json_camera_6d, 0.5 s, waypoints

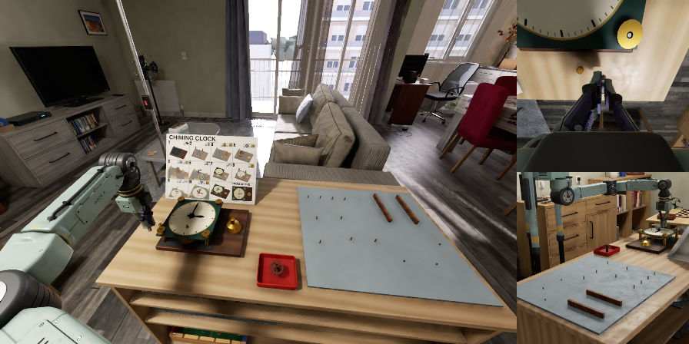R -397 182 682, -1 83 56, -9 56 -82, 3. Base. Camera 608, 0 -83 -56
{"arm": {"position": [-0.397, 0.182, 0.682], "rotation": [0.996, 0.057, -0.070, -0.090, 0.560, -0.824], "gripper": 0.003}, "base": [0.000, 0.000, 0.000]}

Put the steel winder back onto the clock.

{"arm": {"position": [-0.330, 0.116, 0.632], "rotation": [0.996, 0.047, -0.076, -0.090, 0.551, -0.830], "gripper": 0.000}, "base": [0.000, 0.000, 0.000]}
